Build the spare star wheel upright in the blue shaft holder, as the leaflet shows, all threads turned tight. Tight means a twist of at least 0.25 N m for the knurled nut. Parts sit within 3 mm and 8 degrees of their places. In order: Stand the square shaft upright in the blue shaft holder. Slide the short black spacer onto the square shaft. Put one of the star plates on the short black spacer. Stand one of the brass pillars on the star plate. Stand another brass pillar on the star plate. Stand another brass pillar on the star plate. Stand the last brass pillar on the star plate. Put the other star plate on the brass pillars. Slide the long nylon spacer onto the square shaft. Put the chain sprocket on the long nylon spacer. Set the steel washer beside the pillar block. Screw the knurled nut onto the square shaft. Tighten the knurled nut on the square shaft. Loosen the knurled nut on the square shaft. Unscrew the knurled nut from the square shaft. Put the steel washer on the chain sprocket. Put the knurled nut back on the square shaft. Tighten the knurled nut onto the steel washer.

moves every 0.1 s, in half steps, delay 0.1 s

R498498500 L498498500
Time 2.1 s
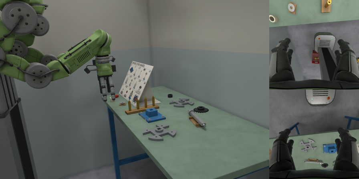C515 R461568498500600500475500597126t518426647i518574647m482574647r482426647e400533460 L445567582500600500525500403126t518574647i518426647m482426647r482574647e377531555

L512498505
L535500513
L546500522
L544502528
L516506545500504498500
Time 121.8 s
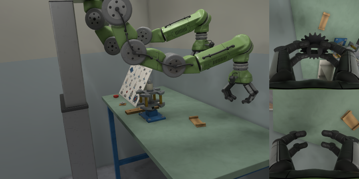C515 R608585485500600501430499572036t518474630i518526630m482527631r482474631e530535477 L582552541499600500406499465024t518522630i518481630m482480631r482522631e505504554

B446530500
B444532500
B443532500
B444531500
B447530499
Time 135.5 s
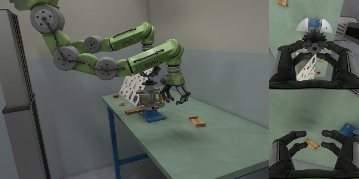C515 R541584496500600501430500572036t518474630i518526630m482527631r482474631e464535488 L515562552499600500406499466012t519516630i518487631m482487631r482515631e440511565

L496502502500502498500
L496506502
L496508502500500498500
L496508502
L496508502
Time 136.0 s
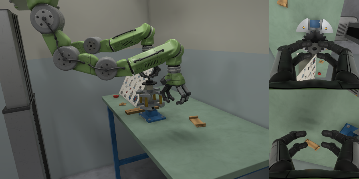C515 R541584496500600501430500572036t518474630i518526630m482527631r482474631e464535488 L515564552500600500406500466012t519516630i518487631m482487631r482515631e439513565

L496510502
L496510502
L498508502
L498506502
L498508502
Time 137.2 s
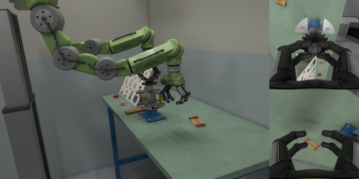C515 R541585496500600501430499572036t518474630i518526630m482527631r482474631e464535488 L515567552501600500406501466012t519516630i518487631m482487631r482515630e439514566

L496494502t500502500i500498500m500498500r500502500
L496474502t500503500i500497500m500497500r500503500
L496456504t500500499i500501500m500500499r500499500
L489458515500498500500t500504500i500494500m500495500r500504500
L479476530500494500500t500510502i500488500m500488500r500510500
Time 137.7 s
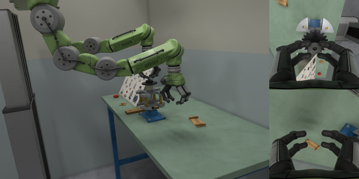C515 R541585496500600501430500572036t518474630i518526630m482527631r482474631e464535488 L515562553501600500406501466017t519518630i518485631m482485631r482517631e439512566

L465498557500488500500t500512502i500484500m500486501r500513500e472516528
L451518584500482500500t500507501i500490500m500490500r500509500e457532539
L441530604500476502500e450538544
L439534609500470502500e450536544
L439538611500466502500t500500499m500499500e448532542
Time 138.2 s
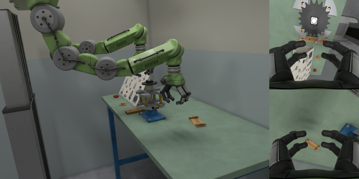C515 R541584496500600501430499572036t518474630i518526630m482527631r482474631e464535488 L503564573501600500413501451042t519529632i518471631m482472631r482529631e425519576

L439538611500464502500e451528538
L439538611502460502500e455528536
L441540610502458502500e459526533
Re504498500 L441540610502456502500e463526531
L441540612502454500500
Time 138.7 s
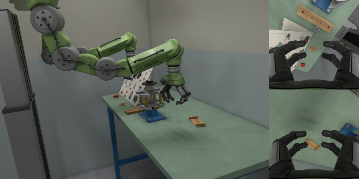C515 R541584496500600501430499572036t518474630i518526630m482527631r482474631e465535488 L489574600500600500433500426042t519529631i518471631m482471631r482529631e414525584

L441540612502454500500
L441540610500454500500
L441540608500452500500
L441540608502452500500
L441542610502452500500
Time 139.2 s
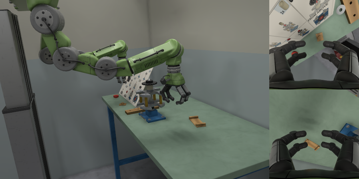C515 R541584496500600501430500572036t518474630i518526630m482527631r482474631e464535488 L472586634500600499476499403042t519529631i518471631m482471631r482529631e406531594

L441542608502454500500
L443542606502458500500
L443542604502462500500
L448540590504468500500
L460538571504476500500
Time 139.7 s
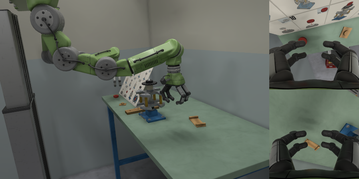C515 R541584496500600501430500572036t518474630i518526630m482527631r482474631e464535488 L456598663500600499516499401042t519529631i518471631m482471631r482529631e404533607

L477540540502488500500
L491536511
L500522498
hold
hold
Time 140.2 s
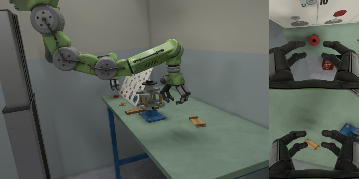C515 R541584496500600501430500572036t518474630i518526630m482527631r482474631e464535488 L452607670499600499524499403042t519529631i518471631m482471631r482529631e405535610

hold
hold
L500518500502498498500
L502538500
L502546498
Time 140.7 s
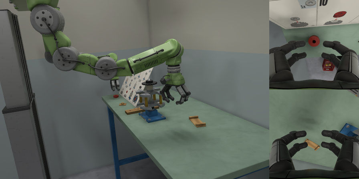C515 R541584496500600501430500572036t518474630i518526630m482527631r482474631e464535488 L452610670500600500525500403042t519529631i518471631m482471631r482529631e405536610

L500546500t500497500i500503500m500503500r500497500
L498540498t500494500i500505500m500505500r500495500
L498526500i500505500m500505500r500495500
L498512498i500505500m500505500r500495500
L498502498i500505500m500505500r500495500
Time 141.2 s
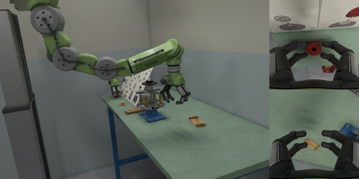C515 R541584496500600501430500572036t518474630i518526630m482527631r482474631e464535488 L452620670500600500525500403032t519524631i518476631m482476631r482524631e406539611

Lt500498500i500505500m500505500r500495500
Lt500498500i500505500m500505500r500495500
Lt500497500i500505500m500499500r500499500
Lt500496500i500500499m500499500
Lt500496500i500499499r500500499
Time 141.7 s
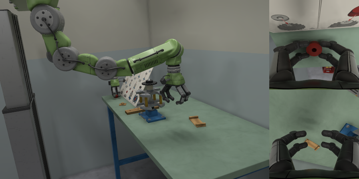C515 R541584496500600501430500572036t518474630i518526630m482527631r482474631e464535488 L452620670500600500525500403024t519521631i518481631m482479631r482521631e406539611

Lt500501499i500502499m500501499r500498499
Lt500499499i500507498m500506498r500494498
Lt500497498i500511496m500510496r500490496
Lt500494497i500513494m500511495r500488494
Lt499496498i500509496m500507497r500491496
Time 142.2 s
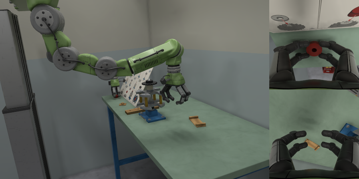C515 R541584496500600501430500572036t518474630i518526630m482527631r482474631e464535488 L453620670500600500525500403022t519519630i518481631m482480630r482521631e406539611

L498494500
Re502496500 L498474502e500502498
L500452500
L510444479
L522444452
L536440425500502502500t500495497i500510495m500509496r500489495
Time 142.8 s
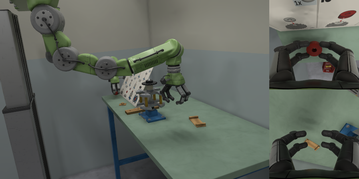C515 R541584496500600501430500572036t518474630i518526630m482527631r482474631e464535488 L454611668501600501525501403023t518520631i518481631m482480631r482520631e404537607

L550438406t500494497i500511495
L555440396498502500500m500510495r500488494
L557442392498502500500
L557446392498504500500e515480465
L557448392e519482469
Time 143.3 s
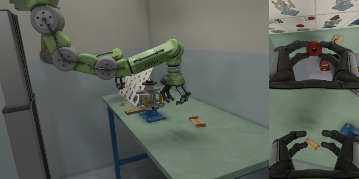C515 R541584496500600501430500572036t518474630i518526630m482527631r482474631e464534488 L468595642501600502523501403023t518520631i518481631m482480631r482520631e405533594

Re502504500 L557448390498502502500
L555448390498502502500
L555448392496502500500
L557448390496502500500
L555448390498502500500
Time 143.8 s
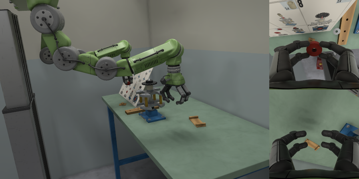C515 R541584496500600501430500572036t518474630i518526630m482527631r482474631e464535488 L484581612500600501521501402023t518520631i518481631m482480631r482520631e412525586

L555446390498504500500
L553446390
L553444392498502500500
L553442394e555458464
L551440396e557458463
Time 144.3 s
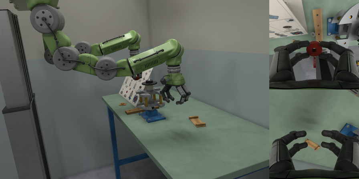C515 R541584496500600501430500572036t518474630i518526630m482527631r482474631e464535488 L500567583500600500519501402023t518520631i518481631m482480631r482520631e425514577

L549440396498502500500e558458459
L546440399e556458456
L539448413e549462460
L530458430e539470467
Re504498500 L515486459498502498500e526498480
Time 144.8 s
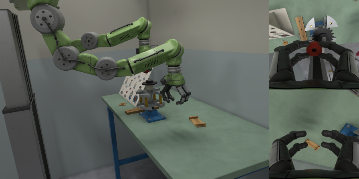C515 R541585495500600501430500572036t518474630i518526630m482527631r482474631e464535488 L513552556499600500518501402023t518520631i518481631m482480631r482520631e439503566

L505510484
L498514500
hold
hold
hold
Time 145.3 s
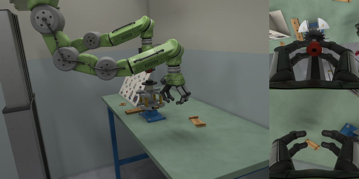C515 R541584496500600501430500572036t518474630i518526630m482527631r482474631e464535488 L515554552500600500517500401023t518520631i518481631m482480631r482520631e439505565

hold
hold
hold
L496496504
L494496503
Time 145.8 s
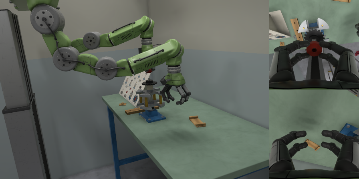C515 R541585495500600501430499572036t518474630i518526630m482527631r482474631e464535488 L515554552500600500517500401023t518520631i518481631m482480631r482520631e439505565

Lt500493496i499512494m499510495r499488494
hold
hold
L498514502
L498528500
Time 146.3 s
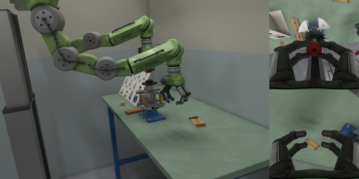C515 R541585496500600501430499572036t518474630i518526630m482527631r482474631e464535488 L515555552500600500517500401023t518520631i518481631m482480631r482520631e439506566

L498530500i499512494m499510495r499488494
L496524502502500498500i499512494m499510495r499488494
L496514502i499512494m499510495r499488494
Li499512494m499510495r499488494
Li499512494m499510495r499488494
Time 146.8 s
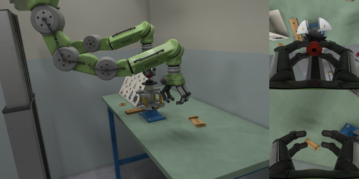C515 R541584496500600501430500572036t518474630i518526630m482527631r482474631e464535488 L515560552500600501517501401023t518520631i518481631m482480631r482520631e439509565

Li499512494m499510495r499488494
Li499512494m499510496r499488494
L496502500498500500500i499512494m499510496r499488494
L496506500i499512494m499510495r499488494
L496508500i499512494m498510495r499488494
L496506502i498512494m498510495r498488494
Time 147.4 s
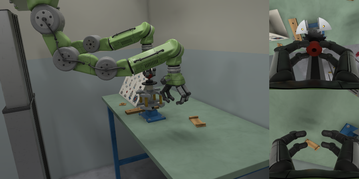C515 R541585496500600501430500572036t518474630i518526630m482527631r482474631e464535488 L515562552500600500517500401023t518520631i518481631m482480631r482520631e439510565

L496504502i498512494m498510495r498488494
Li498512494m498510496r498488494
L496498502i498512494m498510496r498488494
Li498512494m498510496r498488494
Li498512494m498510496r498488494
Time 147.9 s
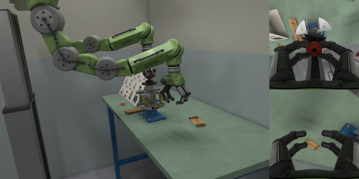C515 R541585496500600501430500572036t518474630i518526630m482527631r482474631e464535488 L515562552500600500517500401023t518520631i518481631m482480631r482521631e439510565

Li498512494m498510496r498488494
Li498512494m498510496r498488494
Li498512494m498510496r498488494
Li498512494m498510496r498488494
L496498502498536500500i498512494m498510496r498488494
L496498500498584500500i498512494m498510496r498488494
L496498500500610500500i498512494m498510496r498488494
Re504496500 L496498500500618500500i498512494m498510496r498488494e508524499
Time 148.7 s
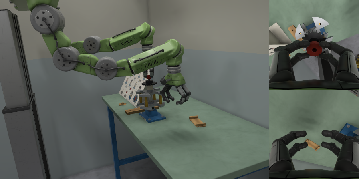C515 R541585496500600501430500572036t518474630i518526630m482527631r482474631e464535488 L515562552500600500466500406023t518520631i518481631m482480631r482521631e439512565

L496498500498618500500i498512494m498510496r498488494
L496498500498618500500i498512494m498510496r498488494
L496498502500618500500i498512494m498510496r498488494
L496498500500616500500i498512494m498510496r498488494
L496498500500616500500i498512494m498510496r498488494
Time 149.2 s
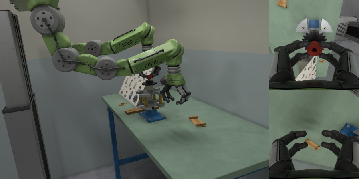C515 R541585496500600501430500572036t518474630i518526630m482527631r482474631e464535488 L515562552500600500402500479023t518520631i518481631m482480631r482520631e440517565

L496498502500616502500i498512494m498510496r498488494
L496498502500618502500i498512494m498510496r498488494
L496498500500618500500i498512494m498510496r498488494
L496498500500618500500i498512494m498510496r498488494
L496498502500618502500i498512494m498510496r498488494e504500500
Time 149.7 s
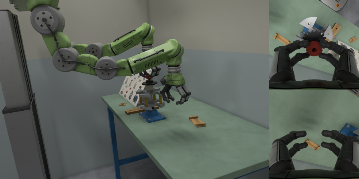C515 R541585496500600501430500572036t518474630i518526630m482527631r482474631e464535488 L515562552500600501438499578023t518520631i518481631m482480631r482521631e441521565

L496498502500616502500i498511494m498510496r498488494
L496500502500618500500i498511494m498509496r498488494e504502500
L494500502500618500500i498511494m498510496r498488494e502502500
L494500502500618500500i498511494m498510496r498488494e502500500
L496500502500618500500i498511494m498510496r498488494
